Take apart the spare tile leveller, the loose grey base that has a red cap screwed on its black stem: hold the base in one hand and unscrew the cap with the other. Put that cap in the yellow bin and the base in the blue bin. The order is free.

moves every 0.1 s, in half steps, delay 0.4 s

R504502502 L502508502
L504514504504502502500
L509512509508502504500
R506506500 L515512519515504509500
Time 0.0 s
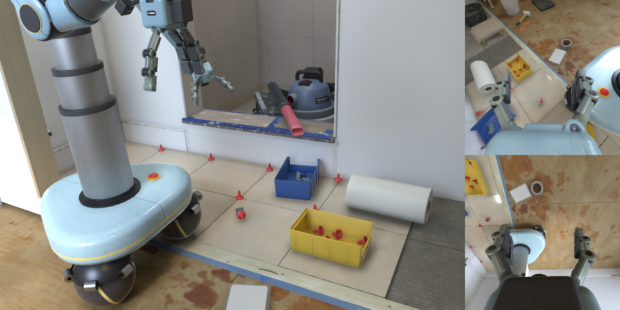C523 R467543432500600499452499412104e410514474 L475597592535552422406513467104e416507648

L518516527523506513500
R506506498 L524516534527506514500
L526516538529506516500
L522516535525506514500
L518516527519504509500
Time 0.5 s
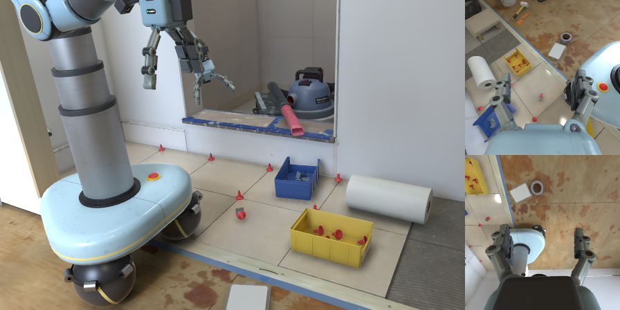C523 R468544432501600499451500413104e410514475 L476598595530560426405511470104e418505651

L511516519514502507500
hold
L503514510
L501514510
hold
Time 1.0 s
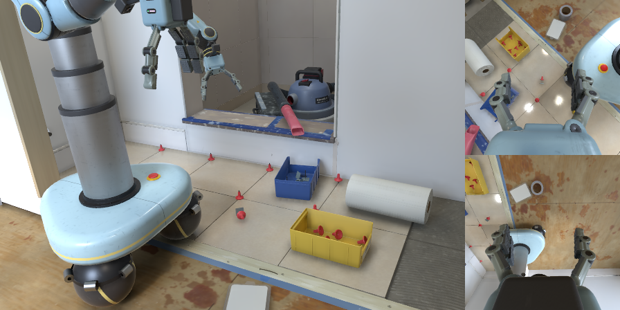C523 R468543432501600499451500413104e410514474 L481599602520577439403506476104e424501656

hold
hold
L501516510
L503518510
L504516508
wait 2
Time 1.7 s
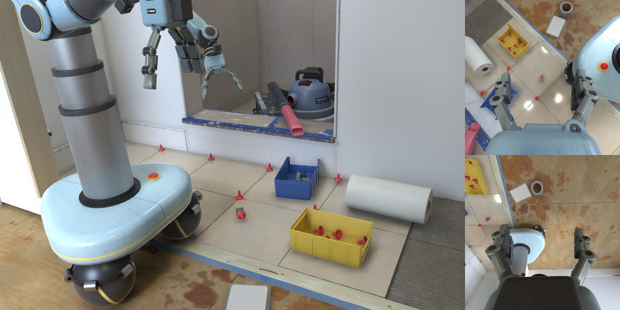C523 R468544432501600499451500413104e410514474 L482599602519578440403506476104e425501656

R504510498 L502516508
R504516500e454524467 L502522508e472478524
R504528500500500502500e454534467 L500528508e472484524
R502540500502500502500e456544467 L500536508e474492526
R502550500502502502500e454554465 L502544508e474500526
R500560500502502504500e454562467 L502552508e476508525
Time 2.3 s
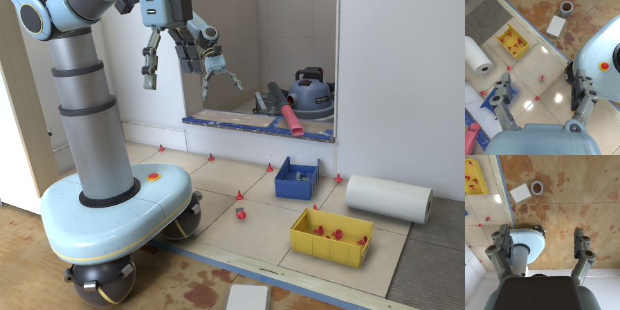C523 R468544432501600499451500413104e410514474 L482600603519578440403506476104e425501655

R500568502502502504500e454564467 L502560508e477512521
R498578504504500504500e450566469 L502566508e477518517
R496582504504500504500e450566471 L502566508e477518517
R498572502502502504500e454564471 L502558508e479512521
R498564502502502504500e456562471 L502554508e478508525
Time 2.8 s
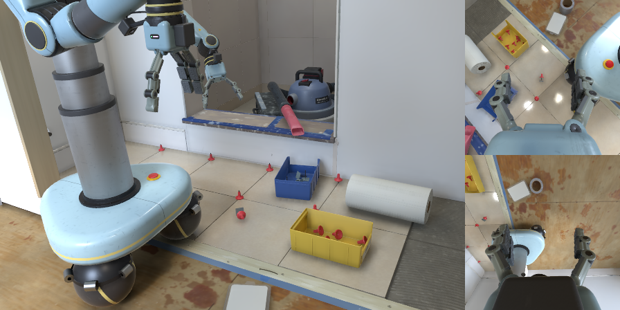C523 R467555433498600500451499413104e410522475 L481608603519578440403506476104e425508655

R498564504504502504500e456562471 L500554508e480506525
R496568504504500504500e456564471 L502554508e481508523
R496570504502500504500e456562473 L502554508e481508523
R496568504502500504500e458560473 L502554506e483506523
R498564504504502504500e458560473 L500552506e483506523
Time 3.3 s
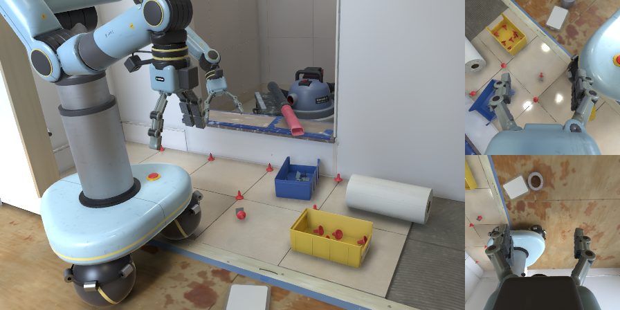C523 R465573434494600502451499413104e409536475 L481621603519578440403506476104e426519654

R496568504504502504500e458560473 L500552506e483506523
R494568504502502504500e457560475 L502552506e485506523
R494568506502500506500e459560478 L502552506e485506523
R494564506504500506500e461560476 L502550506e487504523
R494570506504500506500e459560476 L502554506e487506521
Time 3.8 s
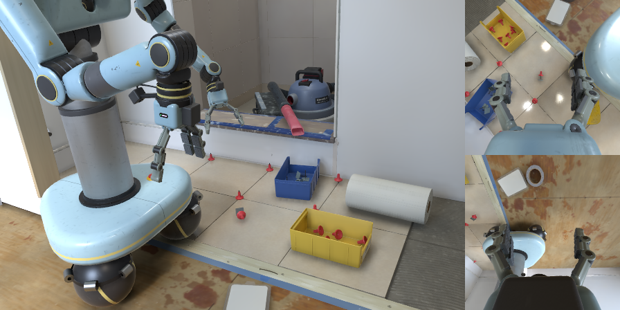C523 R463589435491599505451500413104e408549475 L481632603519578440403506477104e427529653

R492570506504502504500e457560477 L502554506e487506521
R492572508504502506500e457560479 L500554506e487506519
R492568508504500506500e459558479 L500552506e489504521
R492570508504500506500e461558482 L502552504500500502500e489506521
R490566507e459558481 L502550504e491504521
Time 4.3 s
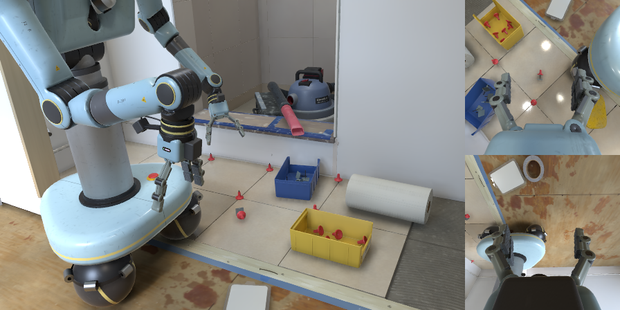C523 R461606436486599507452500413104e407562475 L481643603519578440403506477104e428539653

R490568507504500506500e461556482 L502550504e491502521
R490570507504500506500e463556482 L502550504e491502521
R490570507504500506500e463556484 L502552504e491502521
R485570509504502506500e461556486 L502552504e493504520
R485570511504502506500e463554486 L502552504e493504520
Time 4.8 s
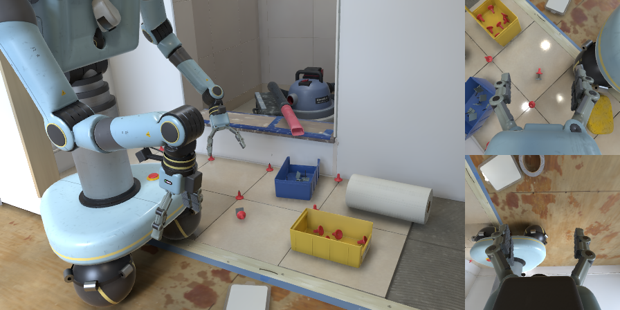C523 R457623438481598510451500413104e405575475 L481654603519578440403505476104e430549652

R485568511504500506500e463554486 L502550504e493502520
R487566509504500506500e465552486 L502550504500500498500e493502520
R485566509504500506500e465552486 L504550504e495502520
R485566511504500506500e465552488 L504548504e497500520
R485558511504500506500e467552488 L504544502e499496524
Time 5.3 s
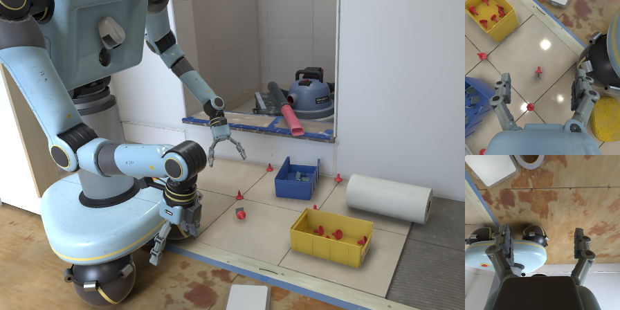C523 R453640441476596514451500413104e404588475 L481665603518578440403505476104e431559652

R490548507502500506500e469550488 L504536502e500490526
R494534506502500504500e471536486 L504528502e498482526
R496522504e471520486 L504520502e495476522
L504514500498500498500
hold
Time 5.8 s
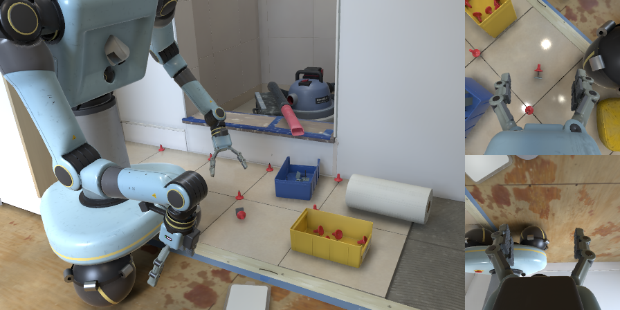C523 R449655443470594517451500413104e402601476 L481675603519578440403506476104e433568651

hold
hold
R512508499498504496500 L504524508506500502460
R522508499497508490500 L507544514510502505460
R522504505497514488500 L515572523514502507460
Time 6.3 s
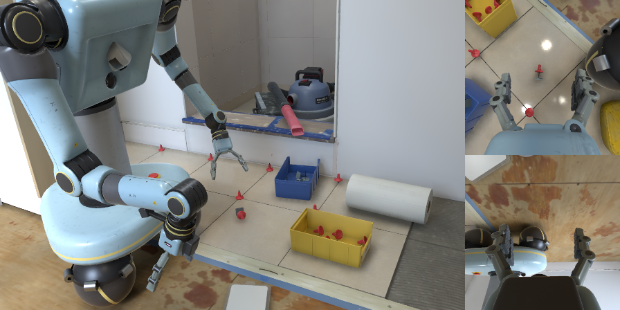C523 R448658444469594517452500413104e401605476 L482677602520577439403506476104e434571651

R517500513501518490500 L516594535517504509468
R515498517502518492500 L518606539521504511500
R515498517504518492500 L518604537523504511500
R511500515504514494500 L513586523519502509500
R508502508502510496500 L507562512516502507500
L504538508
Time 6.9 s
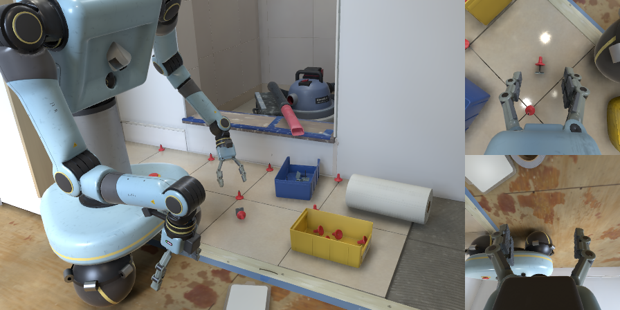C523 R452658445478596518444503417104e400606477 L484689606515582445402504478067e436580644

R502504502
hold
hold
R502506502500502500500
hold
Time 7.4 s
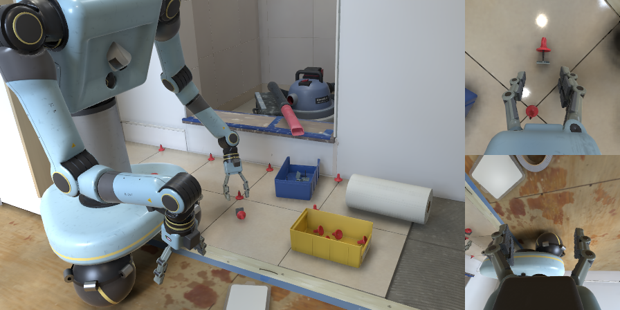C523 R454657448485596523436508424104e399606477 L486705608509589456402500481062e444591632

L502520504
L502534498500500502500
L505548490
L505558486
L505556488
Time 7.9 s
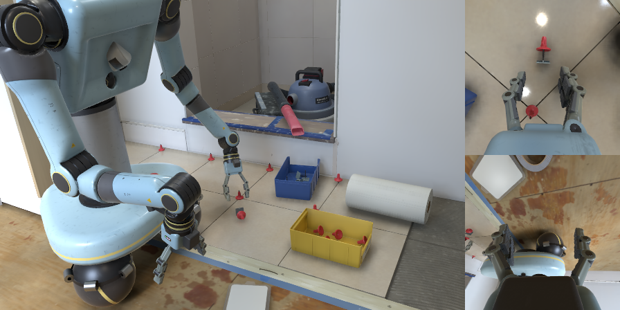C523 R454657448485596523435508424104e398606478 L486705608509589456402500481062e443591632

L504548492
L504536500
L502528506
hold
hold
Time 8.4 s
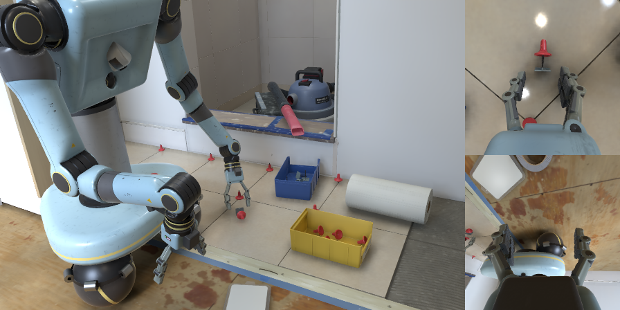C523 R454657448485596523435508424104e399606478 L487714604508589455402500481062e449597622

L501518510500500500460
L501518510500500500460
L501518510502500502460
L501518510502500502467
hold
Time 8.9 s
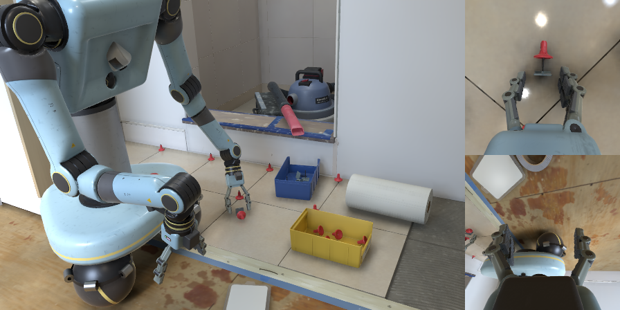C523 R454657448485596523435508424104e399606478 L487716603508589456402500481062e452599619

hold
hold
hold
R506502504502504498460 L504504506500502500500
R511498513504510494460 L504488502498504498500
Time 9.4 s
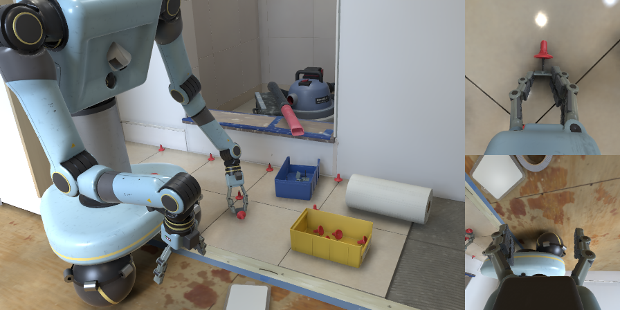C523 R454657448485596523435508424104e398606478 L487716603508589456402500481032e451599619

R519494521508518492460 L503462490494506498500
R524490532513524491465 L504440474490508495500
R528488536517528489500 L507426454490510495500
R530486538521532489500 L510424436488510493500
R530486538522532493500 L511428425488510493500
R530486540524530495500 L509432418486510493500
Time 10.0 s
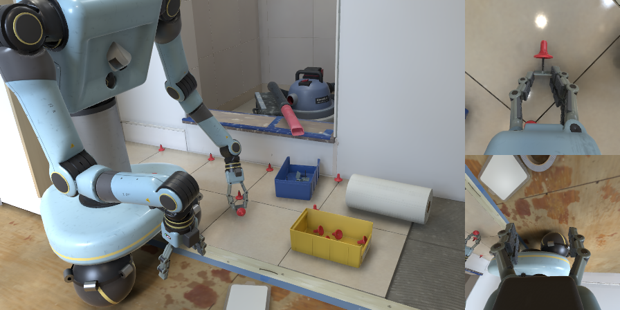C523 R456656450490596527430512429083e398606478 L487710601508589454401500483032e446596625

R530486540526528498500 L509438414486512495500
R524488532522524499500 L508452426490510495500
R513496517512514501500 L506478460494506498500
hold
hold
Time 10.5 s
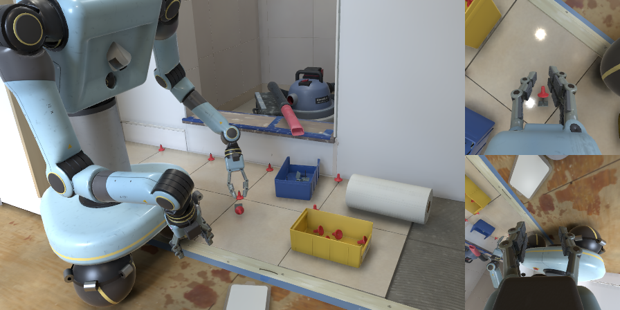C523 R463651460506590544416528454061e396606478 L489689584509584446400505492020e437588635

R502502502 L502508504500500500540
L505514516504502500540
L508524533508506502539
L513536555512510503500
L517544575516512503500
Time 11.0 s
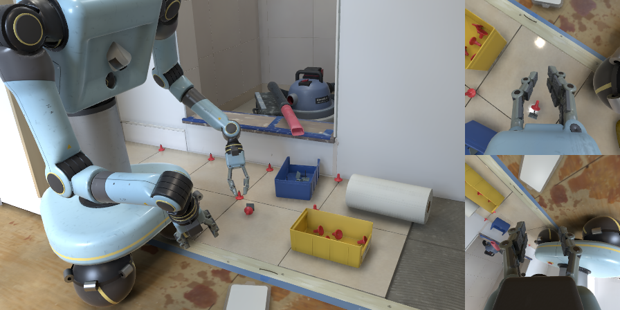C523 R465649464511585552412532466061e395606477 L490682574508581442400507496020e435587635

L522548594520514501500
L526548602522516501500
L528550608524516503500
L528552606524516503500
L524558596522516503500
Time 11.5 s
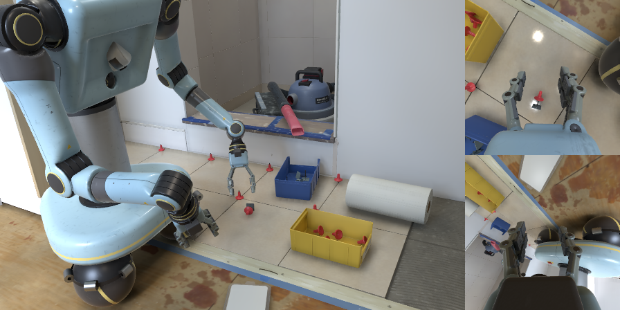C523 R465648465511585552412533466061e395606478 L493686584504585448400506503062e440587636

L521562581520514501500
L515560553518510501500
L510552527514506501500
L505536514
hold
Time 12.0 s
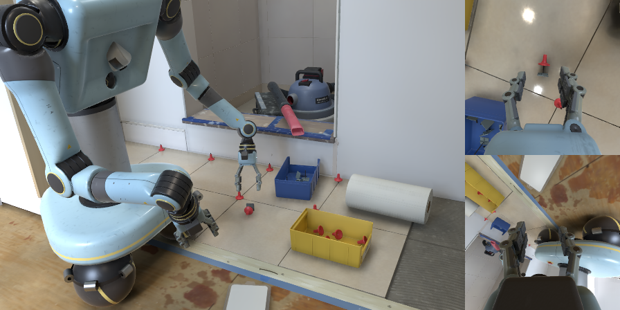C523 R465648465511585552412533466061e395606478 L498697608496593463402503518062e452589635

L501516514
hold
L506516508
L502532508502500502500
L495550510504500502500
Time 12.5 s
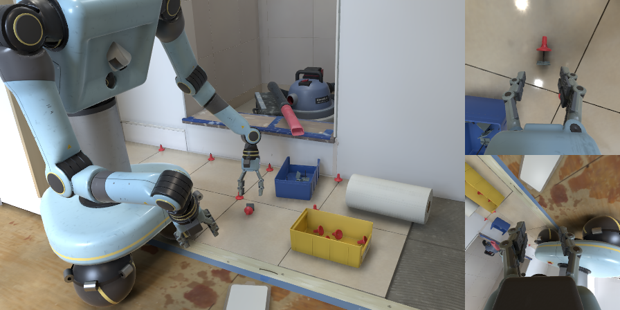C523 R465648465511585552412533466061e395606478 L500704613493595471403501524062e457593628

L489568511506498504500
L481578519
L478572527508496506500
L472562534
L470548538
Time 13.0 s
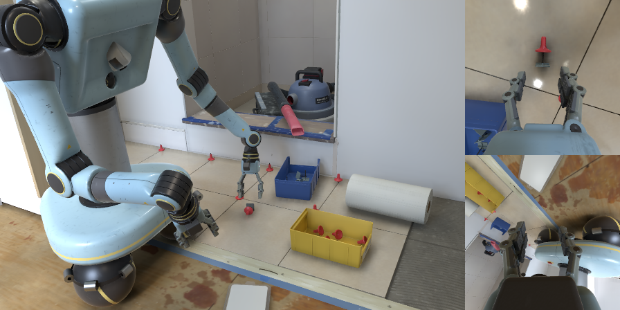C523 R465648465511585552412533466061e395606478 L499707613493595471403500524062e459595624

L472540538
hold
L478534539506496508460
L478532537506496508460
L480532537506496508460
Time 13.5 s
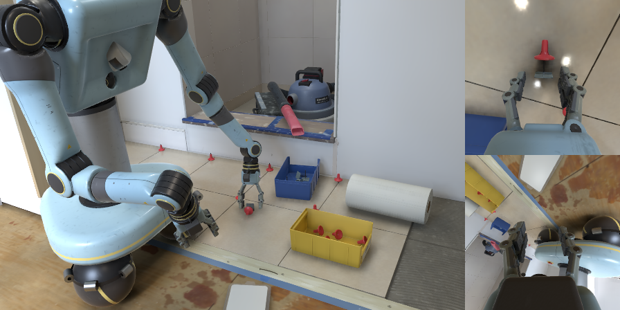C523 R465648465511585552412533466061e395606478 L499717609494596472403501525062e467599613

hold
hold
hold
hold
hold
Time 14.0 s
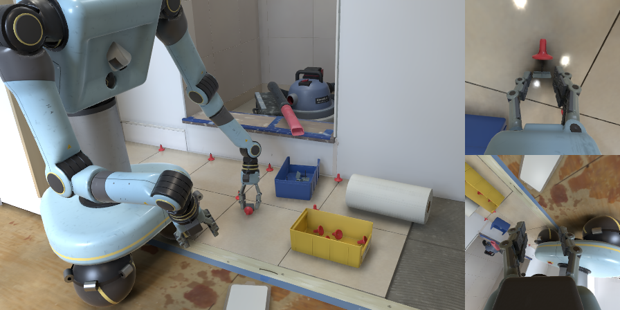C523 R465648465511585552412533466061e395606478 L498717610493596473403500525037e468599613

hold
hold
L478536539
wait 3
R504502502502502504500 L482526535
R506502506506506506500 L486512529504496506500
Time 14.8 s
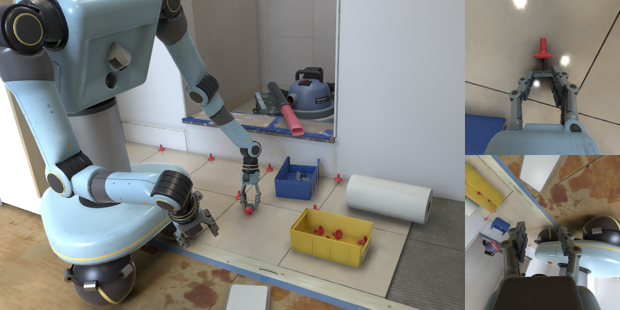C523 R465648465511585552412533466061e395606478 L498717610493596473403500525031e468599613

R509500511509512511500 L493486512498498506500
R509498513513518515500 L501460488494502506500
R513494517515520519500 L500438460492504508500
R513496517517522521500 L500428438492504508500
R513496519519522521500 L494428426491504509500
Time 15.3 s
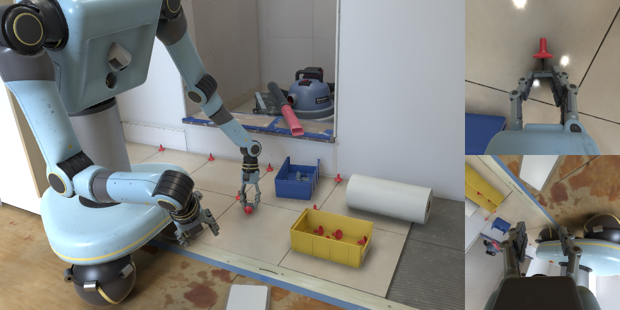C523 R466648465510584553411531468061e396606478 L498716610492596473403499525032e466599615

R513496517519522519500 L491434419489502509500
R515494517517522519500 L491440413489502509500
R513494517517522521500 L491444411489504509500
R513496519519522521500 L491446409489504509500
R515496519519524519500 L492450407491502509500
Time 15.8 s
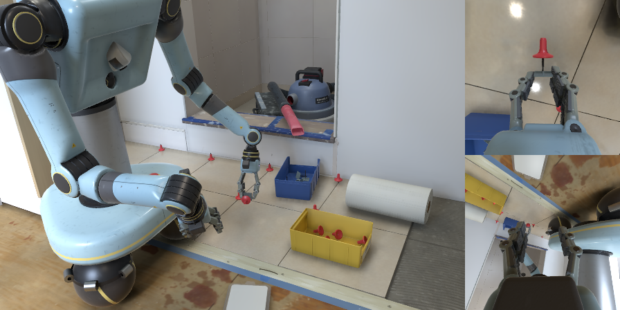C523 R468646470507577563402518488061e400606476 L497698598486594469404495527032e453593628

R515494517519524519500 L492452405491502509500
R515494517517522519500 L492452403491504509500
R515496517517522521500 L492454405491504509500
R515496519519522521500 L494456405491504509500
R513496517519522519500 L492456405491502509500
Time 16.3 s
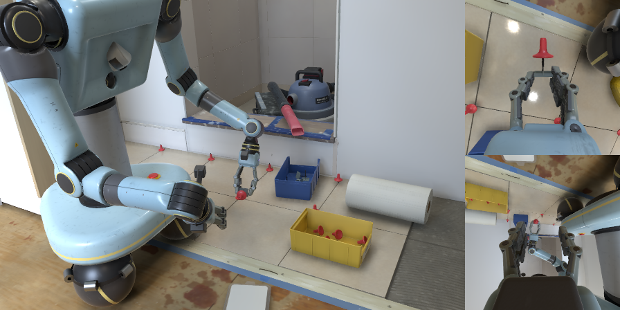C523 R471644474508567574401500510061e402605474 L494681574479590462405490530032e448594628

R513496517519524519500 L492456403491502509500
R515494517517524519500 L490458401491504509500
R515494517517522521500 L490458401493504510500
R515496517519522521500 L490458403493504510500
R515496517519522519500 L490458403491504509500
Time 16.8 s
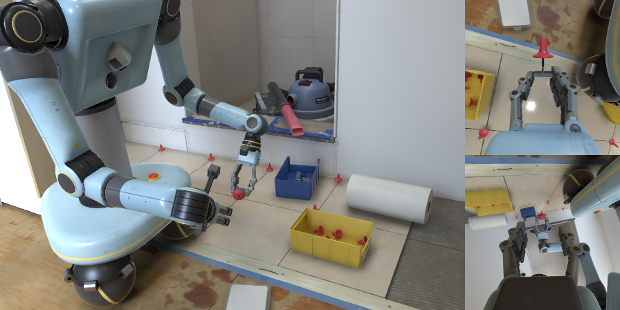C523 R474641479512556582406479528061e403605474 L491668549471585456407485533032e446600615

R513496515517522519500 L492460407492504508500
R513496513515520517500 L491464417494504508500
R511500511511514513500 L494474436494502506500
R508502508508508508500 L495484456496502504500
R504502504504506504500 L499494478
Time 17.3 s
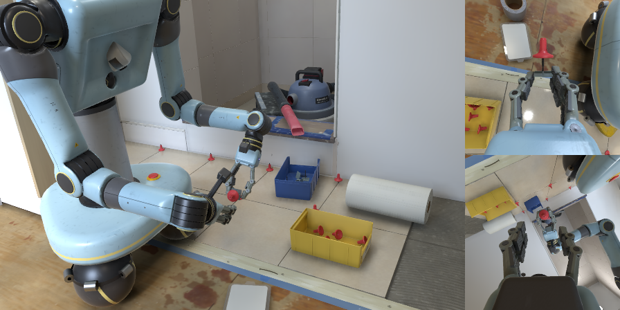C523 R478639483520545587419457540061e402605475 L488655524463580452409480536032e445606594

hold
hold
hold
hold
hold
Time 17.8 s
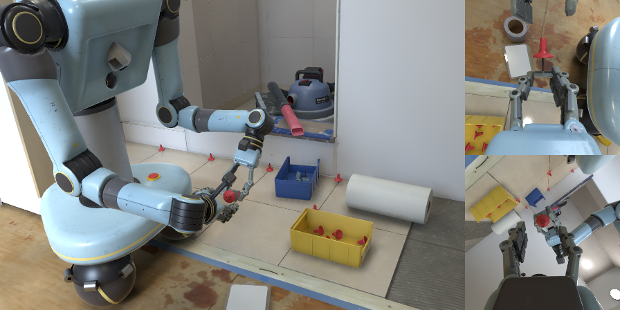C523 R479637486525539589429445544061e401606477 L487648509460576449410478538032e445607580

R504508500 L500506498
R506510500 L500504496
hold
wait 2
R504504504502502504472
R504506508503504510500
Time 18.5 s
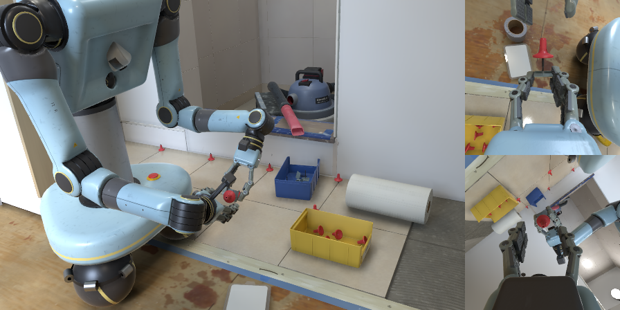C523 R480638486526539588429445545061e401606477 L487648509460576449410478539032e445607580

R505506514505506516500
R509508519505508522500
R510510527505508520500
R512514531505508516500
R510516529503504510500
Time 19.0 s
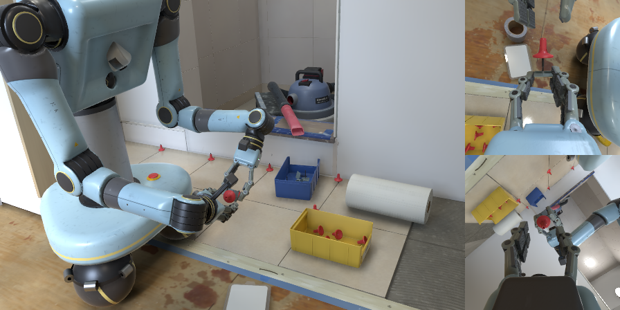C523 R480638487525539589433441545045e401605477 L487647508460576449410478539032e445607580

R509514523
R507510512
hold
hold
R502504500500500500475
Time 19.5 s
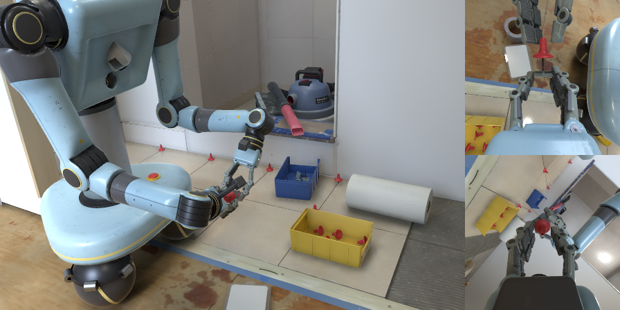C523 R482640494525539589444431546033e403605482 L487647508460576449410478539032e445607580

R502504500
hold
hold
hold
hold
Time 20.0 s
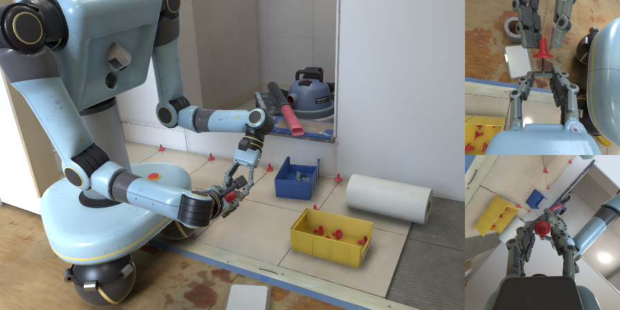C523 R483640495525539589444431546029e404605484 L487647508460576449410478539032e445607580

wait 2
R502504498488484461500
R502504498479466423500
R502504498474458404500
R502504500474458404500
R502504500474458404500
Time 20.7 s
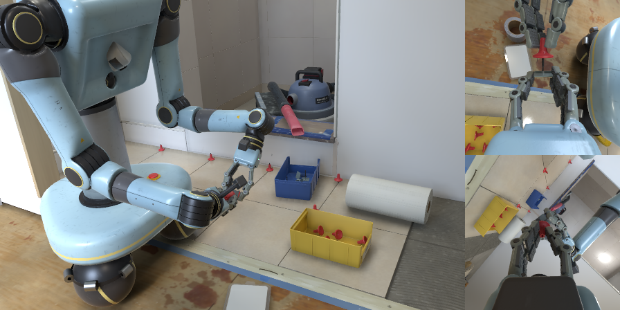C523 R483640495525539589444431546012e404605484 L487647508460576449410478539032e445607580

R502504500474458404500
R502504500474458404500
R500504500474456404500
R500504500474456404500
R500504500474456404500
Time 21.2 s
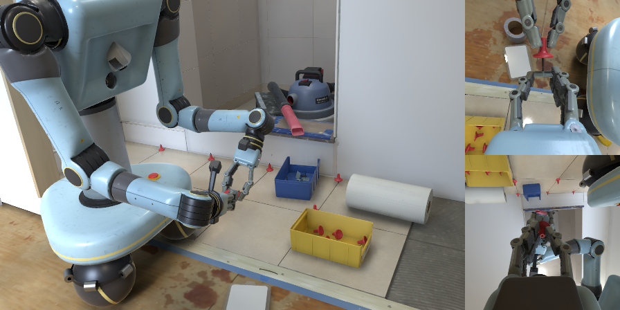C523 R483640495525539589403505525012e403605484 L487647508459576449411478539032e445607580

R500504500474458404500
R500504498474458404500
R500504498474456404500
R500504500474456404500 L502506498
R500506500474458404492
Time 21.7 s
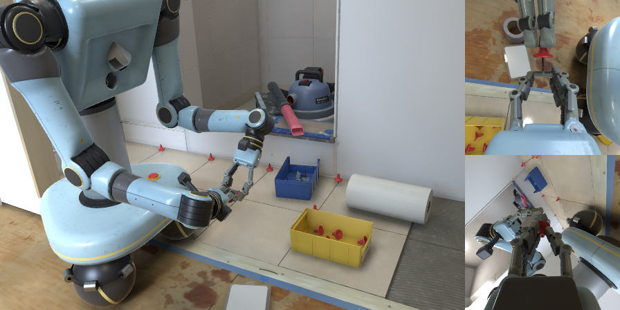C523 R483640495525538589443580482012e404605483 L486647509459576449411478539032e445607580

R500506500474458404500
R502504500472458404500
R502504500472458404500
R500504500474458404500
R500506500474456404500
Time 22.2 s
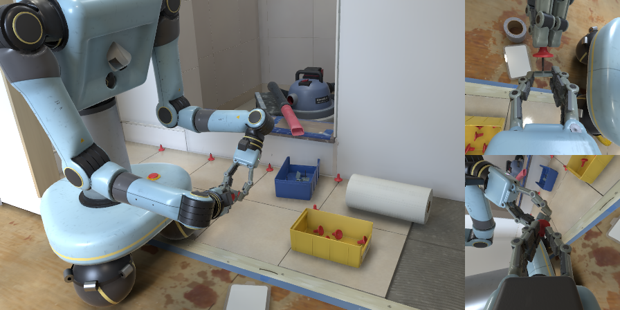C523 R483640495525538589534583455010e404605483 L486647509459576449411478539032e445607580

R500506500474456404500
R500506500474456404500
R500506500474458404500
R500506498474458404500
R500506498472458404500
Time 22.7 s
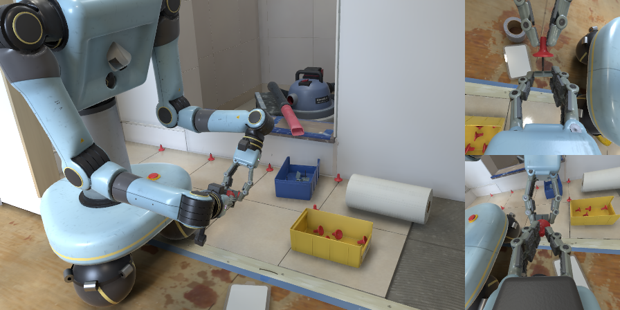C523 R483640495525539589595511469010e404605483 L486648509459576450411478539032e445607580

R500506500473460410513
R502506500483474445500
R502506500493490480500
hold
R502504500502504508500
